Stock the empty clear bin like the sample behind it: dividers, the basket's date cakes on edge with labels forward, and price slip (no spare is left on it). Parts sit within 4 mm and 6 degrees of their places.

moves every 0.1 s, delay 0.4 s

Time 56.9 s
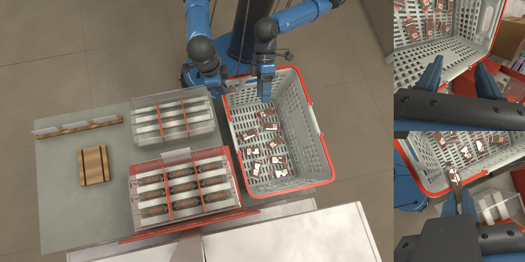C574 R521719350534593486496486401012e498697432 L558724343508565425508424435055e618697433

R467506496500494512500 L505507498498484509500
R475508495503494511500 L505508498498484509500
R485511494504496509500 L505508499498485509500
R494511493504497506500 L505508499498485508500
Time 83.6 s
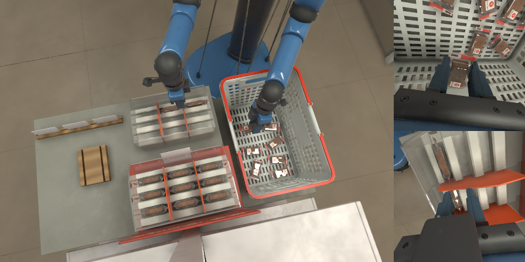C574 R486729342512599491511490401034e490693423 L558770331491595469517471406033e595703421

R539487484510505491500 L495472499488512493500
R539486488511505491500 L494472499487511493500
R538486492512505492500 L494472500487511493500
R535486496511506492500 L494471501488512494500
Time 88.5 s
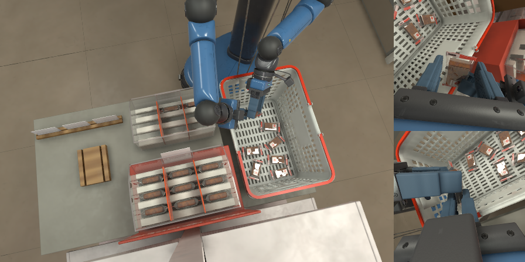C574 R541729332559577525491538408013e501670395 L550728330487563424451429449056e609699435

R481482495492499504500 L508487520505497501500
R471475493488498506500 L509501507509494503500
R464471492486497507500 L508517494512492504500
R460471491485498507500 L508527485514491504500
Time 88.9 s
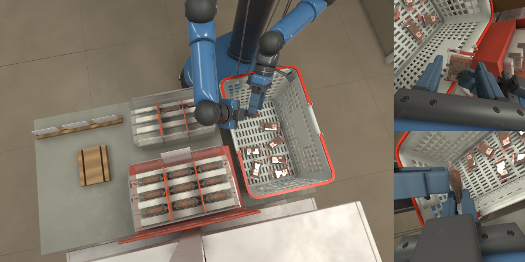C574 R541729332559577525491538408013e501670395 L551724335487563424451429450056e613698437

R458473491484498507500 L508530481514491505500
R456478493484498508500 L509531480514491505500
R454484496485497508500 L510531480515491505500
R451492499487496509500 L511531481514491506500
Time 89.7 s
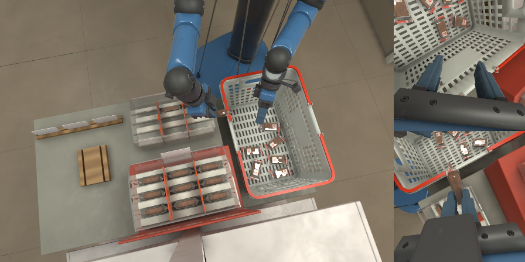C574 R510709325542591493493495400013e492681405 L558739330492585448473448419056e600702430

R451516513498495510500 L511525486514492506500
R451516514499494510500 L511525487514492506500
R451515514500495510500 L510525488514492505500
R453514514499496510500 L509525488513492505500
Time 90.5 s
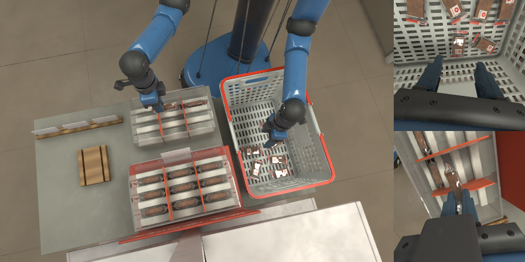C574 R462719334514598483513481403013e478687416 L569766315483598488505489401056e590702400

R493501502
L500500501
hold
hold
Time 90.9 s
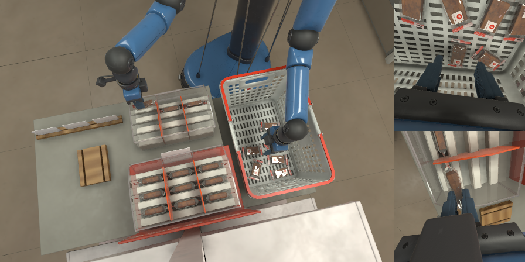C574 R447723338504598482521482404013e476688419 L570777312479598498512501401056e589700391

hold
hold
hold
hold
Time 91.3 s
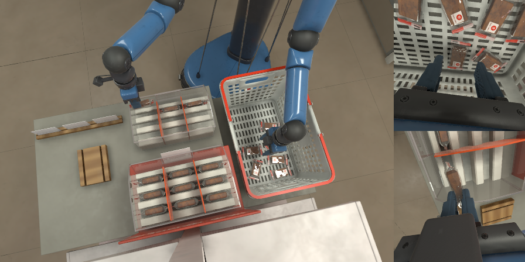C574 R446723338504598482521482404013e475688419 L570778313480598498512500401056e589700391

hold
hold
R500513501 L496512500
R500528501 L493524499
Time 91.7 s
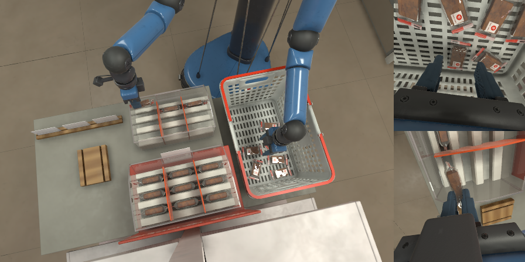C574 R446723338504598482521482404013e475688419 L570778312480598497512500401056e589700391

R500536500 L492529499500501500500
R500536500 L493528498
R500532501 L494525499
R500524500 L495519500
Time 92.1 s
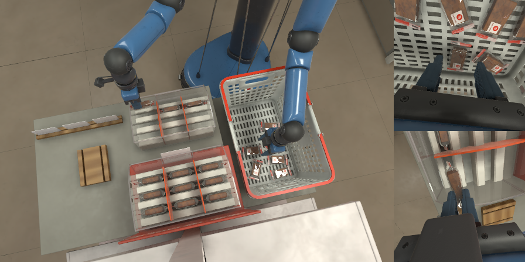C574 R446729338504598482521482404013e476689420 L568783312480598498512500401056e589700389

R500517500 L497514500
R500514501 L498511500
R500511501 L498506500
R500508501
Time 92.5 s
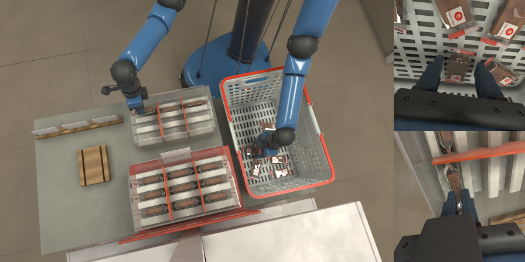C574 R446742338504598483521482404013e477690421 L565793312480598498511500401056e587698383

hold
L501500500
R500499501500500500510 L501500500500500500478
hold
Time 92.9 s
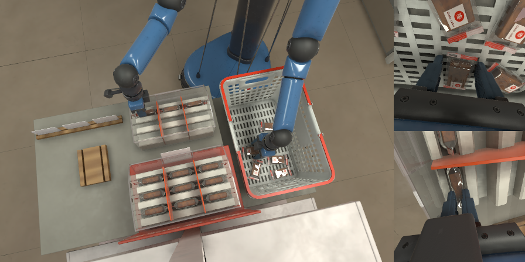C574 R446749338504598482521482404013e477690422 L564798312480598498511500401056e586696379

R500500500
hold
hold
hold
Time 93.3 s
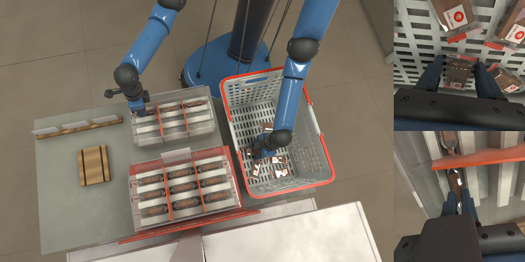C574 R446749339504598482521482404013e477690422 L565798312480598498511500401056e586696379

hold
hold
hold
hold
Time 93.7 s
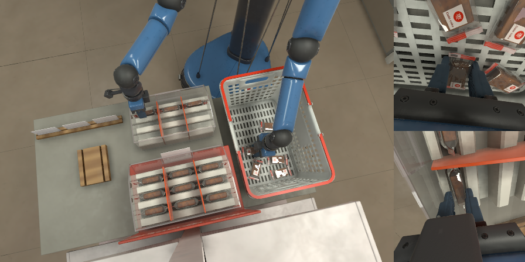C574 R446749339504598482521482404023e477690422 L565798312480598498511500401035e586696379

hold
hold
R500493501 L500488500
R500485503 L499475500499501500500
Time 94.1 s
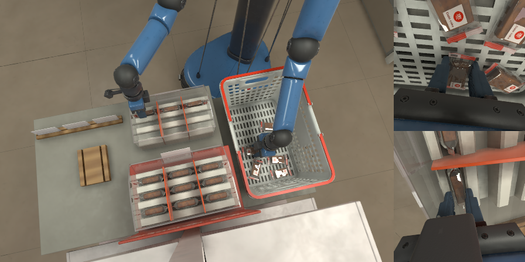C574 R446749339504598482521482404023e477690422 L565798312480598498511500401035e586696379

R503476505500501498500 L498467502496503499500
R509470506501502496500 L496464505493505497500
R523469502504504492500 L494466507490507496500
R538472496506505489513 L492469508488508496500
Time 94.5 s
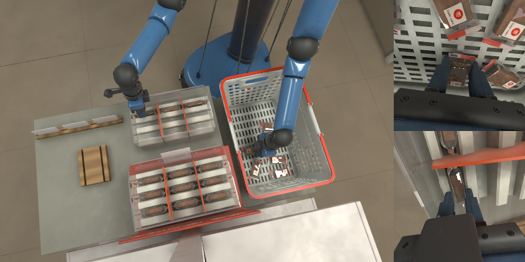C574 R446746339504598482521482404023e477690422 L564792312480598497511499401035e587698384

R545477488508506491500 L493472508487508496500
R547481483509507493500 L493472508487508495500
R548485482509507495500 L493472509487508495500
R548487482508507496500 L493471510487508495500
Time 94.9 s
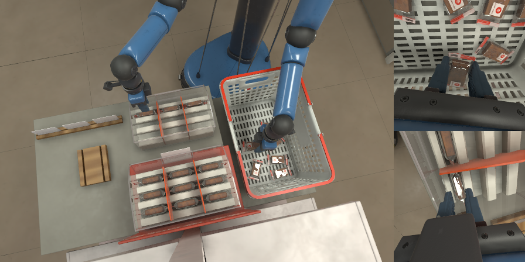C574 R456733340514598487514485402023e478689420 L562777314484598485501485401035e588702399

R548489482508506495500 L493471510487509495500
R549490483509506494500 L493471510487509496500
R550490487510506492500 L492472510487508496500
R550489490510505489500 L492472510487508495500
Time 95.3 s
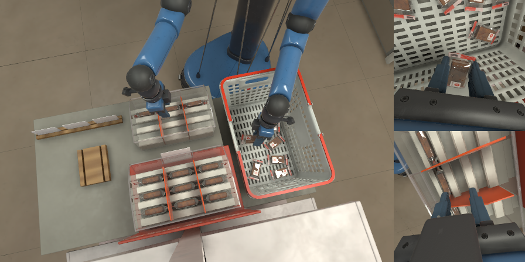C574 R474727333520598497504496400036e481685412 L559766318489595470489468406035e590703410

R548489494510505487500 L493471511487509495500
R545488498511505486500 L493470511487509496500
R546487500511505486500 L492470511487508496500
R548487502510506488500 L492471511488508496500
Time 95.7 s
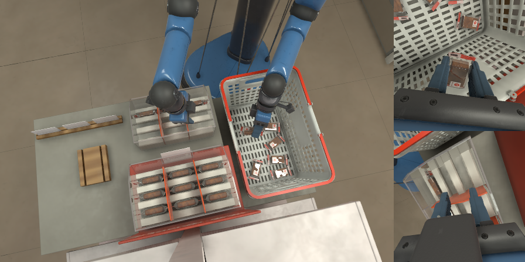C574 R499722326533594510494513401036e489675399 L556752323491586451472450418035e596703423

R547492504510505492500 L493473510488508496500
R543498505508504495500 L494475509489507496500
R531508506504503498500 L495479508492506497500
R518516507 L496484506493504498500
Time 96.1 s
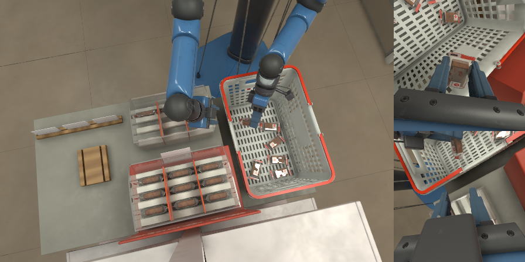C574 R520716326551583522490531405036e493668393 L552739327489576436459438433035e603701431

R508512504 L497492503496502499500
R502504502 L499497501
R500500500
hold
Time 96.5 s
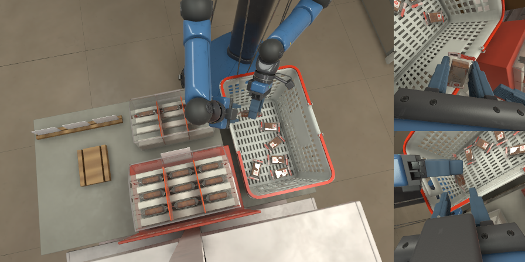C574 R534718329555579526488539408036e498668393 L550730331487568428450433445035e607700434

hold
hold
hold
hold
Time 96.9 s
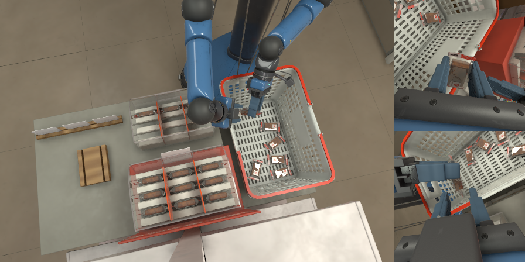C574 R535720330555579526488538408036e499669394 L550729331486567427449432447035e609699435

R505508502501499498500
R511515504501499496500
R512516505501499497500 L500500500
R510515505501500498500
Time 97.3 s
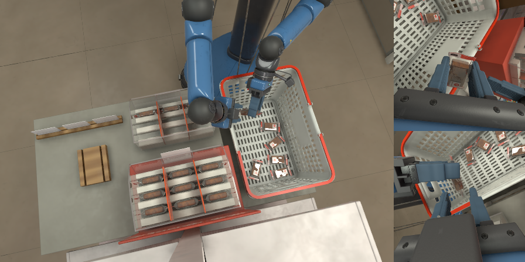C574 R535720330555579526488538408036e499669394 L550729331486567427449432447035e609699435

R509512504500500499500
R507509504
R504505502
hold
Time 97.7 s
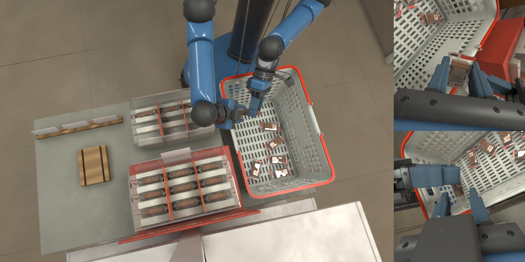C574 R539726331558576528491540409036e500669394 L550729331486567427449432447035e609699435

hold
R500499500500500500476
hold
hold
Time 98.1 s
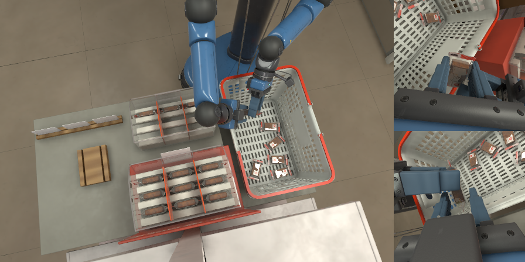C574 R541730332559576528491540409036e501669394 L550729331486567427449432447035e609699435

hold
hold
hold
hold
hold
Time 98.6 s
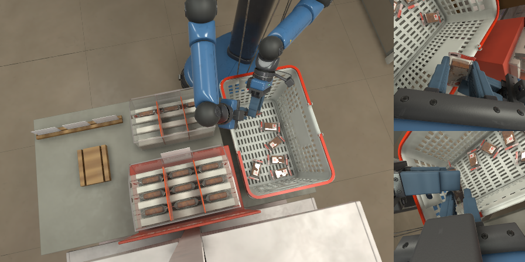C574 R542730333559576528491540409013e501669394 L550729331486567427449432447035e609699435

L500500500500500500521
hold
hold
hold
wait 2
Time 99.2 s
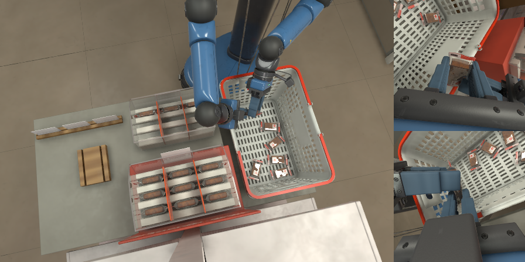C574 R542730333559576528491540409013e501669394 L550729331486567427449432447035e609699435

L500498502
L502489512
R500499500 L505482522
R501496495498498504500 L508491519504497499500
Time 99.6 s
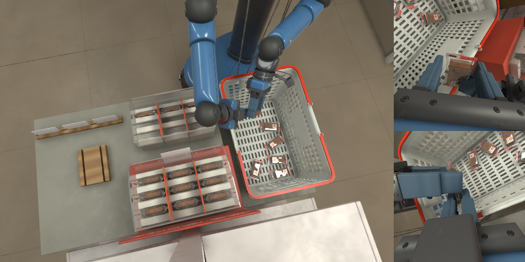C574 R541730332559576528491540409013e501669394 L550729331486567427449432447056e609699435

R501492489497496509500 L511506511509493499500
R500490483496495513500 L512518503511490498500
R499489480495495515500 L512526499513489498500
R498487481494495516500 L512529498514489498500
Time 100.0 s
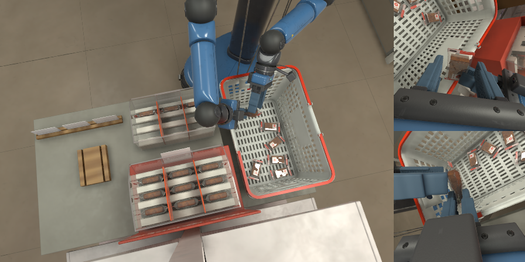C574 R541730332558577528491540409013e502668394 L551724337487567427450432446056e613698437

R496486483493496517500 L513530498513489498500
R495486485493496517500 L513530499513489498500
R495486486493496516500 L514530500513489498500
R492487488492495516500 L514530500513490498500
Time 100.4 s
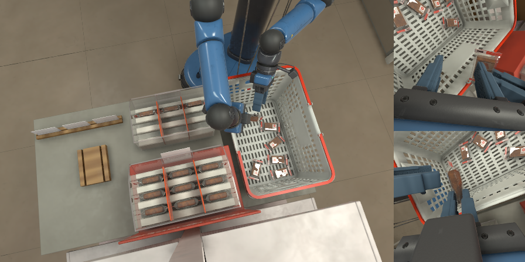C574 R542726326542587526491533406013e507660388 L556731339497578437456443431056e609699435

R490487489492495516500 L514529501514490498500
R487486491493496516500 L514528501513489498500
R485484491493495516500 L514527502513489499500
R479482492493495516500 L513527503513489499500
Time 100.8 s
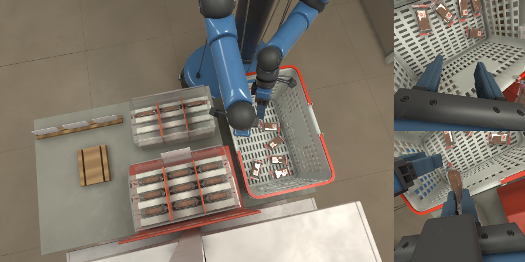C574 R540720319518597518490520403013e513653386 L562745338509589455468459414056e602701430

R473480492493495516500 L513527503513489498500
R463481494494494511500 L513528502512490498500
R455485498494493504500 L512530502511492498500
R455495509493493497500 L508528502507495499500
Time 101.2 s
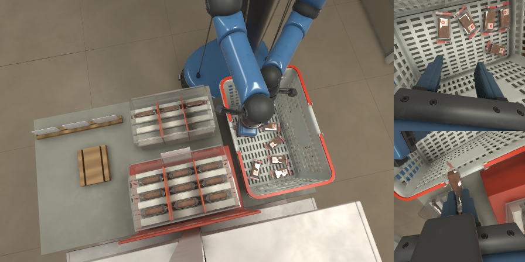C574 R533712314490599505496505400013e518655388 L569759339517596479485482403056e595703421

R459504521494492492500 L505523500
R466510532495492490500 L503514500
R472513538495492490500 L502504501
R478517538496493491500
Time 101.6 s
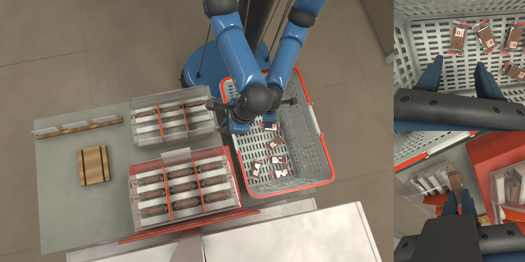C574 R519705311477597495504496400013e514662391 L574771340520598497497498400056e592703415

R482520534498494492500
R486520527499495494500
R489519520500496496500
R493512511
